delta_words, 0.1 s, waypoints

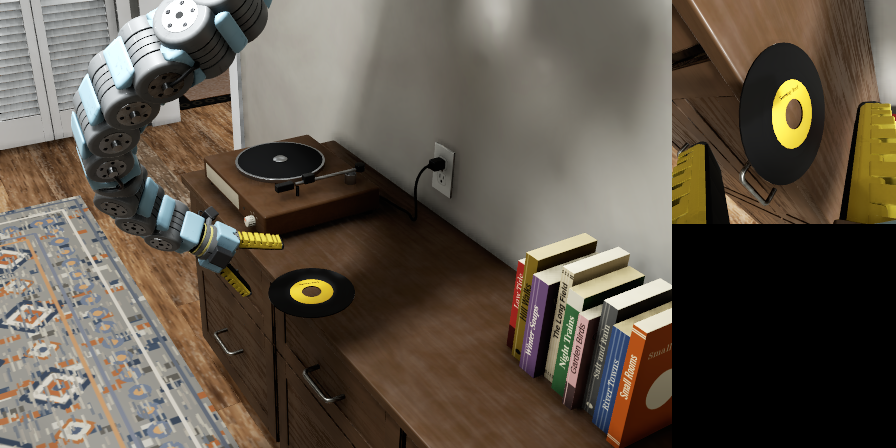R -133 872 1353, 79 57 22, 55 -82 14, 92. Base. Camera 927, 0 49 87, 100 -1 0

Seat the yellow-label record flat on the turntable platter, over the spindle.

R left 8 down 23 near 3 cw 8 tipright 3 open 1 B500500500
